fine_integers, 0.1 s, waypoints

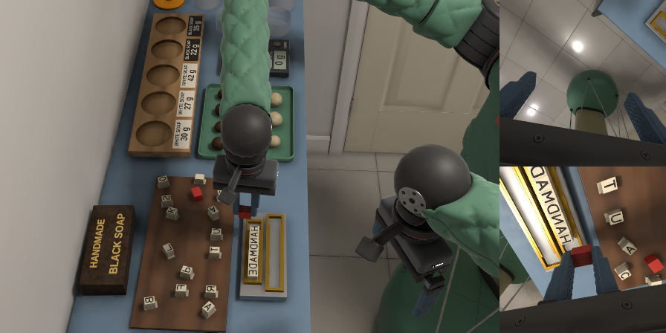R 713 -67 81, 1 0 -100, 88 -48 0, 23. L 594 242 250, 0 0 -100, 0 -100 0, 110. Camera 974 611 1038, -24 -61 -76, -93 36 1
71313,-6738,8075,26990,16062,99,2285,59433,24173,25048,-31414,-14,30,11000

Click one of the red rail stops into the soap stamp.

69699,-6089,7548,26244,17375,-6,0,59457,24147,25040,-31403,-14,19,11000
